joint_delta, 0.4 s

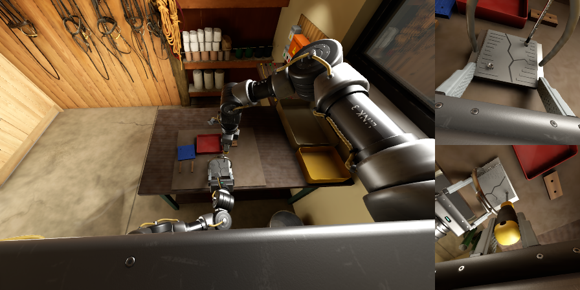R joints 93 1 -128 81 -53 9 -84, 538 -69 205, 0 1 -100, 97 -25 0, 32. L joints 11 -7 -78 62 61 -38 -154, 457 -34 34, 82 1 -57, 1 -100 0, 101. Torso joints 934. Base. Head -2 55. Camera 120 -4 819, 57 -2 -82, -4 -100 0

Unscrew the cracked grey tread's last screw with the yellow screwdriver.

R494491485475512513019468 L501499501492494504506490 T502 B500500500
